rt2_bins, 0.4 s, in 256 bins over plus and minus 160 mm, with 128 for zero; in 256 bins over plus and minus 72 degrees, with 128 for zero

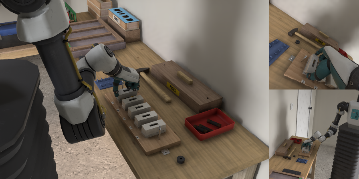R 378 -399 858, 13 0 -99, 34 -94 4, 47, tips 15 5 124, 16 90 126, 7 45 63, -10 43 56, -22 42 51. Base. Camera -588 -323 1504, 83 -9 -55, -10 -99 1

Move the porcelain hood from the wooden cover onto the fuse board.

0 129 128 124 129 140 127 169 128 125 128 127 131 129 128 128 128 128 128 128 128 128 128 128 128 128
